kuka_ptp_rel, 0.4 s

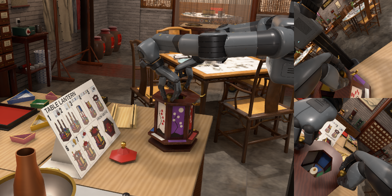R joints 65 48 -79 128 34 -91 101, 494 -15 258, 0 0 -100, 99 -10 0, 18, tips 17 29 123, 25 64 124, 6 64 124, -14 43 57. L joints 78 47 -76 82 118 -106 -126, 525 154 250, 0 0 -100, 100 2 0, 15, tips 17 -31 123, 25 -63 124, 6 -62 124, -14 -43 57. Torso joints 791. Base. Camera 286 1460 712, 23 -91 -33, -97 -26 3

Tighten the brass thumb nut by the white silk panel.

R: PTP_REL {A1 -0.16, A2 10.34, A3 -0.73, A4 2.84, A5 2.08, A6 24.05, A7 -25.47}
R: GRIP(24.1)
R: SET_thumb({thumb_x -2.0, thumb_y -12.4, thumb_z 2.5})
R: SET_index({index_x 0.1, index_y 7.6, index_z 1.3})
R: SET_middle({middle_x 0.0, middle_y 7.6, middle_z 1.4})
L: PTP_REL {A1 -2.07, A2 6.93, A3 1.37, A4 2.74, A5 6.91, A6 12.47, A7 20.16}
L: GRIP(19.4)
L: SET_thumb({thumb_x -0.3, thumb_y 6.3, thumb_z 0.4})
L: SET_index({index_x 0.1, index_y -3.9, index_z 0.4})
L: SET_middle({middle_x 0.0, middle_y -4.0, middle_z 0.6})
SET_torso({t1 -0.9})
